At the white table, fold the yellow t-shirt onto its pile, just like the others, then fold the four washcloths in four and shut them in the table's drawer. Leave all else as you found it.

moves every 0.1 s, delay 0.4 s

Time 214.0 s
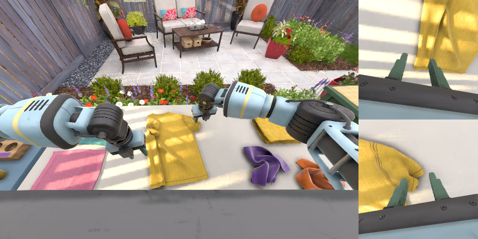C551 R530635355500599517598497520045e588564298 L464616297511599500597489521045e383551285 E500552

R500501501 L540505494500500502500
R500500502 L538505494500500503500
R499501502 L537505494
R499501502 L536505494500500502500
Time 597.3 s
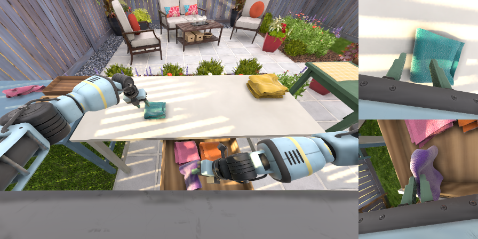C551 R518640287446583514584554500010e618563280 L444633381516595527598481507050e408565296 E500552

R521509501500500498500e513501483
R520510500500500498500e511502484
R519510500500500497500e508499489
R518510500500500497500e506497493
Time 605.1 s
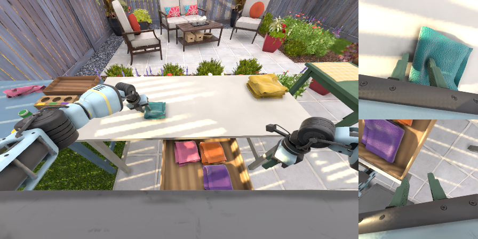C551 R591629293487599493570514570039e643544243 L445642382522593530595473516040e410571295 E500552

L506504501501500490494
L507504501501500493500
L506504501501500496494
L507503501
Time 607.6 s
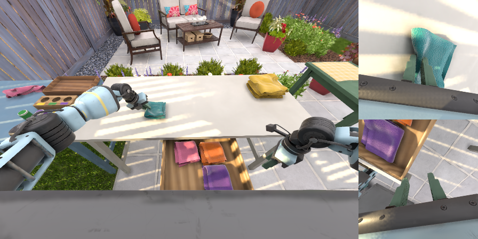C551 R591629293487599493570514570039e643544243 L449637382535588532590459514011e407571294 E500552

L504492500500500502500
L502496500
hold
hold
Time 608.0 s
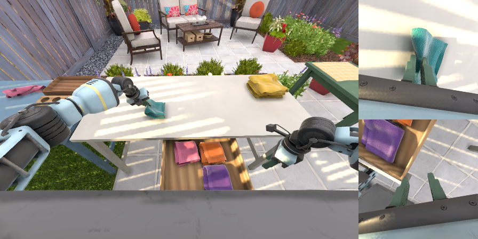C551 R591629293487599493570514570039e643544243 L451631383530590531592465515011e407566296 E500552

hold
L503493499500501500500
L507486499500502501500
L510478498500503502500
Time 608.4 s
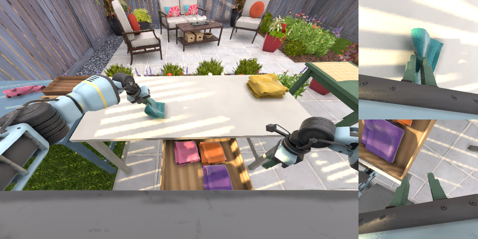C551 R591629293487599493570514570039e643544243 L452629383528591531593466515011e407565296 E500552

L511474496499504502500
L508475496499505502500
L506480495500507502500
L503485491500511501500
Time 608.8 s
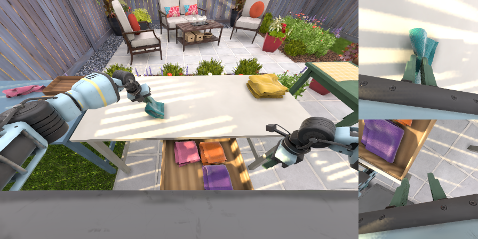C551 R591629293487599493570514570039e643544243 L455623382528591530594467512011e407562297 E500552

L501488488499515500500
L499490486499517500500
L499490483499517500500
L499491481500517500500
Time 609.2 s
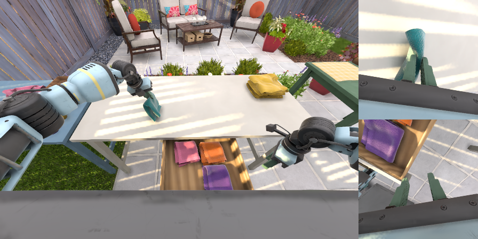C551 R591629293487599493570514570039e643544243 L458614379529592527595469502011e406558297 E500552

L499492480500517500500
L499494478499517500500
L498495478499517500500
L498497478499517500500
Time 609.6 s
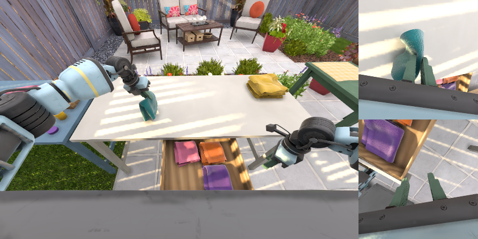C551 R591629293487599493570514570039e643544243 L457610372535592518593469478011e401557295 E500552

L499497478499517500500
L499499480499517500500
L500500481499517500500
L500500481499517500500
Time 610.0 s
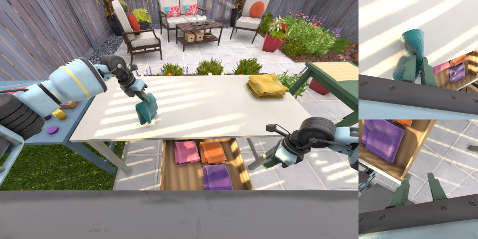C551 R591629293487599493570514570039e643544243 L457607363538592508584469455011e396556293 E500552

L499500481499517500500
L498500481499517500500
L499500481499517500500
L499500481499517500500
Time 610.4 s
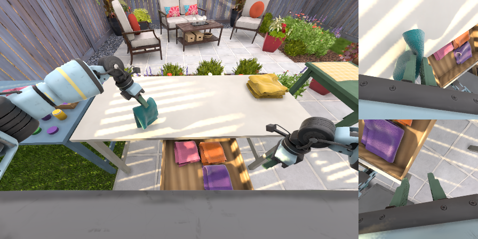C551 R591629293487599493570514570039e643544243 L457607354539592497570469436011e394557291 E500552

L499501480499517500500
L499501481499517500500
L498500481500517500500
L498500481500517500500
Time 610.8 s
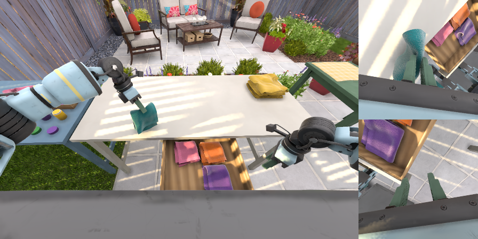C551 R591629293487599493570514570039e643544243 L456607346536592486551468420011e392557290 E500552

L498501481499517501500
L499501481499517501500
L499500482499517500500e499497500
L498500482499517500500e499497500
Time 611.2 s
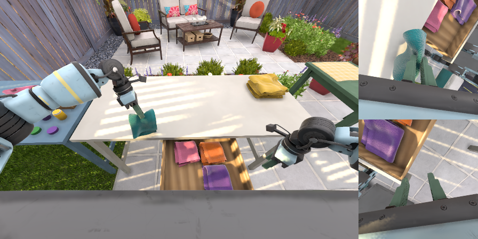C551 R591629293487599493570514570039e643544243 L456607337532592477529468410011e391557289 E500552

L498500482499517500500e499498500
L499501482499517500504
L499501484499516500500
L499500490500510500500
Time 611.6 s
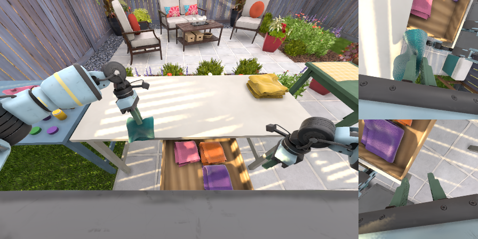C551 R591629293487599493570514570039e643544243 L455608329524592469505467406011e391557289 E500552

hold
hold
hold
L500500500
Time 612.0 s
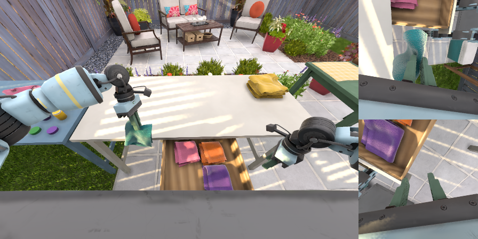C551 R591629293487599493570514570039e643544243 L455608323517592464485466407010e390557289 E500552

hold
hold
L499500493499507500500
L499501486499515500500
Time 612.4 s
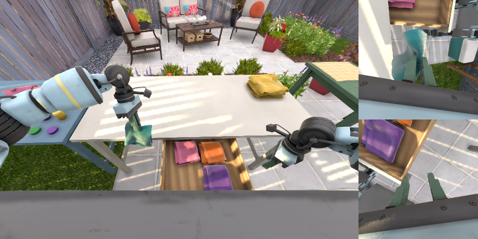C551 R591629293487599493570514570039e643544243 L455608323517592464485466407010e390557289 E500552

L499502483499517501500
L499502482499517501500
L499503483499517501500
L500504484499517501504
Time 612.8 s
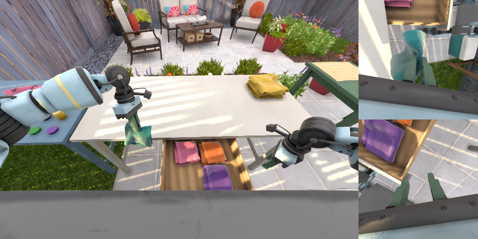C551 R591629293487599493570514570039e643544243 L454608320513591462475466409010e390557289 E500552

L501504484499517501500
L501505484499517501500
L501506484500517501500
L502507484500517501500e505495504
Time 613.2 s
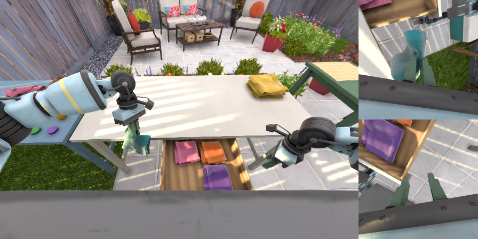C551 R591629293487599493570514570039e643544243 L454609312501591459453464419009e391557290 E500552

L503507484499517501500e507490506
L503507486499517501500e508494505
L503509486499517501500e509500505
L504510486499517501500e510498506
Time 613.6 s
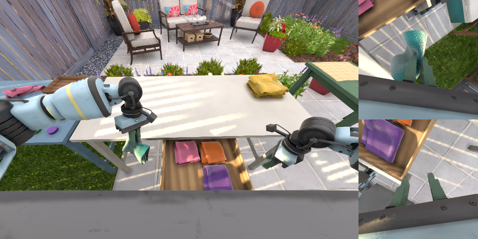C551 R591629293488599493570514570039e643544243 L455612305489591460435463434009e393557291 E500552

L504510487499517501500e512494507
L505509488499517501500e513496507
L506511488499517501500
L507513488499516501500
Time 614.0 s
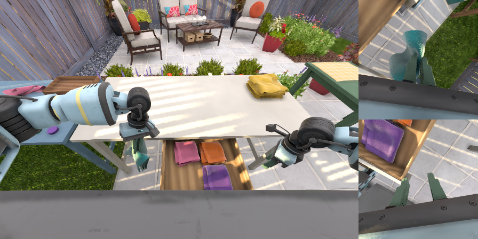C551 R591629293488599493570514570039e643544243 L456616299478590463421461453009e397556294 E500552

L509516488500515502500
L513521488500514502500
L517522489500513502500
L519521492500513502500e532506509
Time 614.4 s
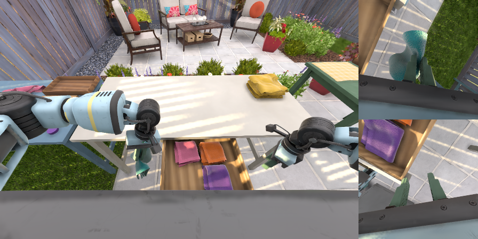C551 R591629293487599493570514570039e643544243 L459621294467589469412459475009e403556296 E500552

L520517495500510502500e534498509
L521512498500506502500e531499507
L522508500
L524507500499501501500
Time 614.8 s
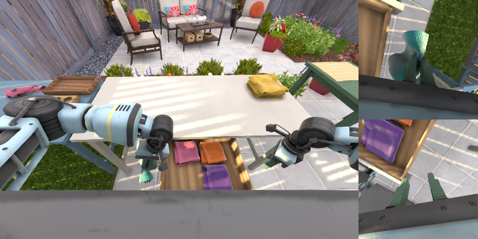C551 R591629293488599493570514570039e643544243 L466630289458588476411456493009e415561300 E500552

L525505500
L524506500
L522507500
L522507500
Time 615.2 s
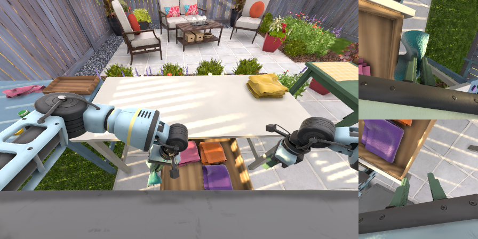C551 R591629293488599493570514570039e643544243 L475635289455587478412453498009e428562302 E500552

L521508500
L520508500
L516507500
L511505500
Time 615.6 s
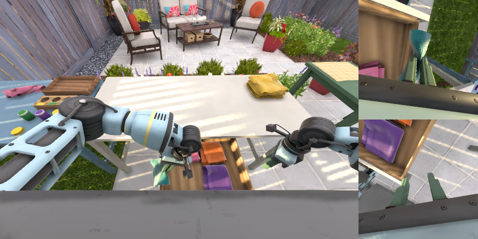C551 R591629293488599493570514570039e643544243 L485638289455586478412453498009e438565301 E500552

L505503500
hold
hold
hold
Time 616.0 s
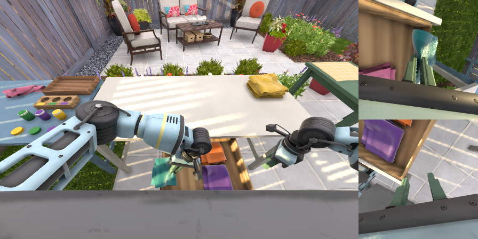C551 R591629293488599493570514570039e643544243 L492641289455586478412453498009e445568300 E500552

hold
hold
hold
hold
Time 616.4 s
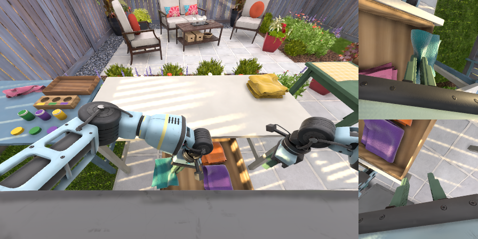C551 R591629293487599493570514570039e643544243 L493641289455586478412453498009e445568300 E500552

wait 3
L504503499
L508507499
L512511498
L515514499500500499500
L516516498
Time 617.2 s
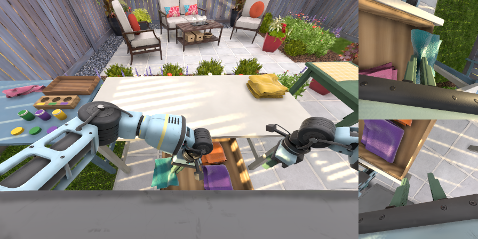C551 R591629293487599493570514570039e643544243 L493641289455586478412453498009e446568300 E500552

L515516498501500499500
L515516498501501498500
L514515499500501497500
L514516499500500497500
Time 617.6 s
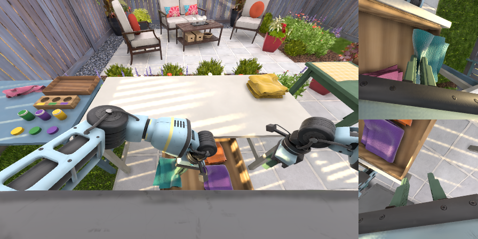C551 R591629293488599493570514570039e643544243 L498646288455587478411454498009e452572298 E500552

L514516498500500497500
L513515498500500496500
L513514499500500495500
L513514499500500494500
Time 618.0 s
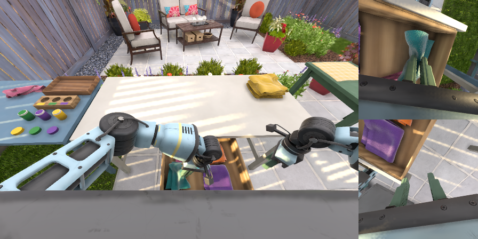C551 R591629293488599493570514570039e643544243 L505653288458588478410456498009e458576294 E500552

L513514498500500493500
L513513498500500492500
L513512499500500492500
L510509500500500493500
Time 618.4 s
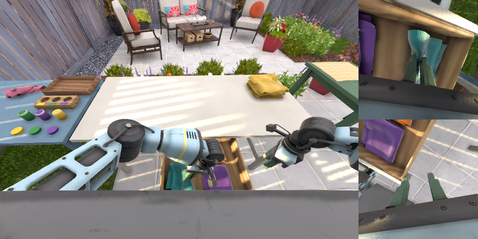C551 R591629293488599493570514570039e643544243 L510660287463590478408462498009e461580292 E500552

L507506499500500494500
L504503499
L502501500
hold
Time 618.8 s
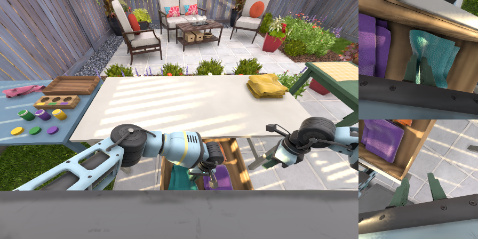C551 R591629293487599493570514570039e643544243 L516665287473594478404472498009e461582290 E500552

hold
L501500500500500499510
L502500500500500498516
L503500500
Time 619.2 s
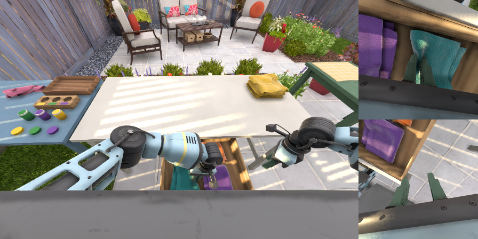C551 R591629293487599493570514570039e643544243 L517667287476595478403476498009e461583290 E500552

L505500500500500498513
L506499500500500497500
L506498500500500496505
L505495500500500496500
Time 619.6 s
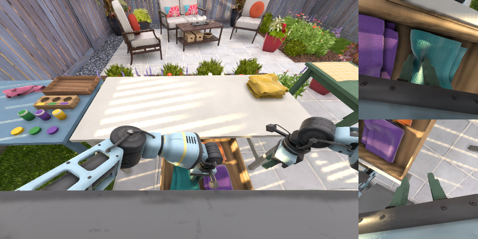C551 R591629293487599493570514570039e643544243 L518667286478595478403477498025e461583290 E500552

L503493500500500496503
L501489501500500497500
L500483502500500497500
L499476503501500497500
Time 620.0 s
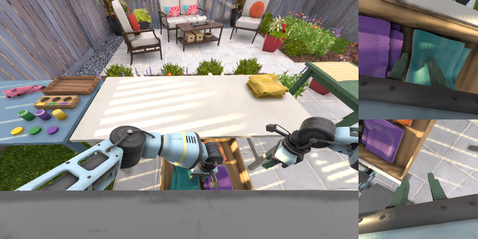C551 R591629293487599493570514570039e643544243 L520666286483596478402482498043e460583290 E500552

L498471503502500497500
L497469503502500497500
L495470503501500497500
L493473503501500497500
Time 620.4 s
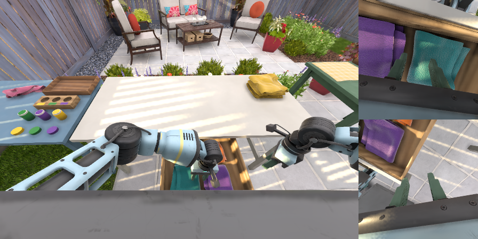C551 R591629293487599493570514570039e643544243 L521660287488597479401487498046e455579294 E500552

L491475504502500497500
L487477505502500496500
L482478505502500495500
L474479506503500494500
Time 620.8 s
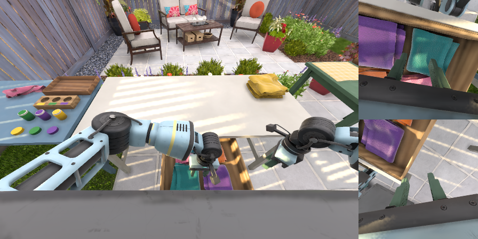C551 R591629293487599493570514570039e643544243 L519646288492598482400492498046e449572298 E500552

L469481507503500494500
L463482508502500495500
L463485506502500495500
L476491504
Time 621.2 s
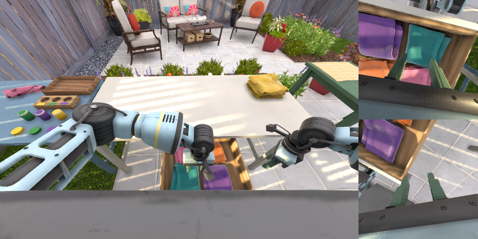C551 R591629293487599493570514570039e643544243 L513636290499599485400499498046e436567301 E500552

hold
hold
hold
L492500500501500498500
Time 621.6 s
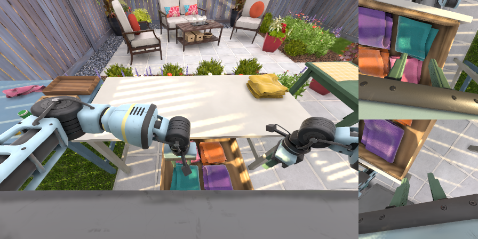C551 R591629293487599493570514570039e643544243 L498629293507599490400507497046e417562300 E500552

L482500501501500496500
L472499501502500494500
L466499501503499493500
L463499502503499492500
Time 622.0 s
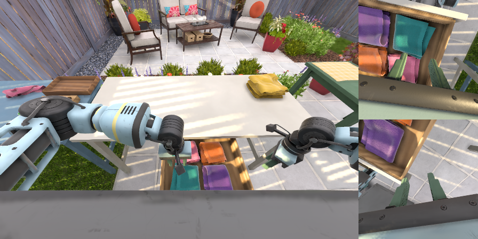C551 R591629293487599493570514570039e643544243 L497629293507599490400507498046e415562299 E500552

L462499502502500492500
L463499501502500492500
L463499502503499492500e455492465
L463499502503499492500
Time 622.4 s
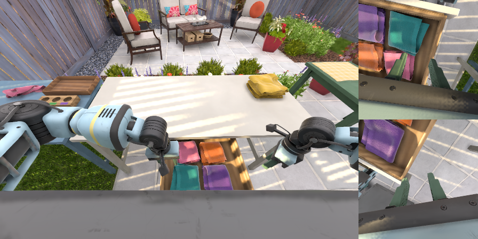C551 R591629293487599493570514570039e643544243 L484628294517598494401517497046e396562292 E500552

L464499501502500492500
L470500501502500494500
L479499502502499496500
L490499501
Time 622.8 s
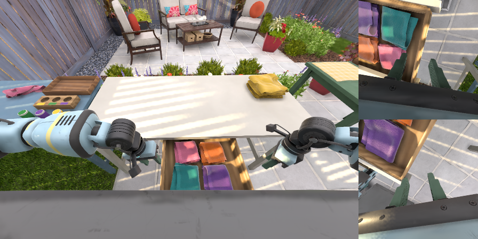C551 R591629293487599493570514570039e643544243 L468628295529596498404529498046e376559277 E500552

L497500500500500499500
hold
hold
R490501498500496500500
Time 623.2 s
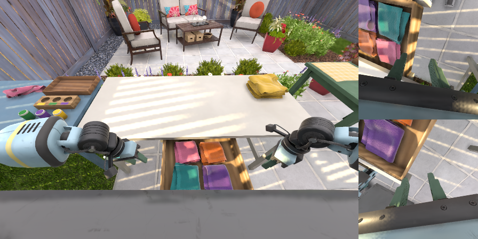C551 R591629293487599493570514570039e643544243 L456628295537593501407537498046e367558265 E500552

R478503496500492499497
R465505493500489499500
R457506490501486499500
R455506487501484499500
